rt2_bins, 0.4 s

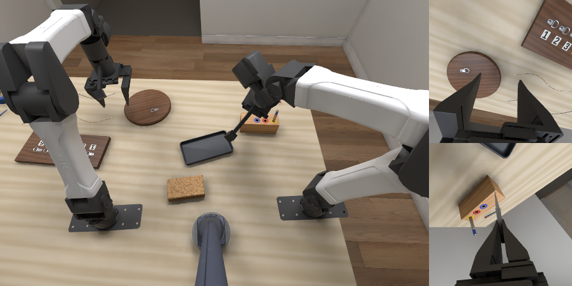R 330 -138 130, 66 -14 -74, 48 83 28, 8. L 399 297 111, -5 0 -100, -5 100 0, 75. Camera -92 -4 631, 52 -3 -85, -5 -100 0

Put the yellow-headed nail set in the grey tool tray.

0 117 155 117 172 167 126 255 128 128 128 128 128 128 0
